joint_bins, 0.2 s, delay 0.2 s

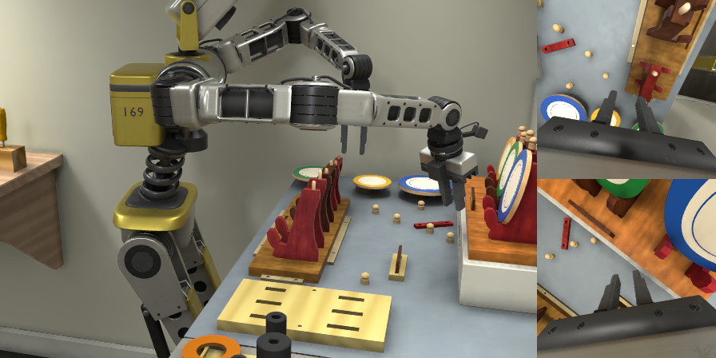R joints 95 28 -105 62 -77 63 -7, 622 -167 153, 24 20 -95, 62 -78 -1, 23. L joints 114 37 -118 104 -74 73 139, 433 153 176, -1 0 -100, -98 20 0, 34. Torso joints 438. Base. Camera 296 -1525 640, -5 95 -31, 100 5 0

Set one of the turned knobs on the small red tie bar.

128 128 128 128 128 128 128 54 109 119 125 106 121 117 118 80 128 128 128 128
